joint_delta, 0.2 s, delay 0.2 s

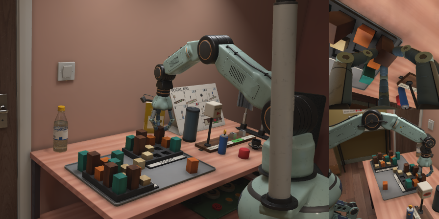R joints 21 54 59 3 58 78, 585 -236 103, -1 -1 -100, -17 -98 1, 34, tips 0 -22 145, 24 13 146, -23 13 146. Torso joints 241. Base. Camera -327 1061 646, 55 -79 -28, -80 -59 11

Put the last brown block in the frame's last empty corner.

R496466521499513505510t500492500i505503500m496503500 B500500500
